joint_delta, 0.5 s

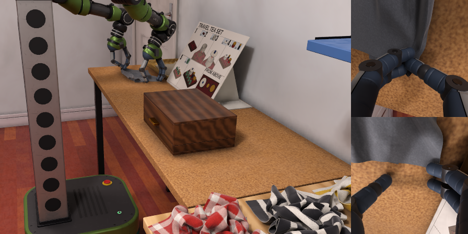R joints -42 19 49 15 -107 31, 357 47 799, 1 -12 -99, 98 21 -2, 46, tips 0 -32 145, 12 30 146, -12 31 146. L joints 15 -23 98 -3 -102 -16, 273 261 809, 25 -7 -97, -97 -2 -24, 0, tips 0 3 140, 12 -2 147, -12 -10 142. Torso joints 782. Base. Camera -164 -1586 1263, 34 87 -35, 94 -35 3

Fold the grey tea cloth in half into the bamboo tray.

R500465584515471520472t500520495i500485496m500485497 L500499501500500500500t500485491i500523487m500507497
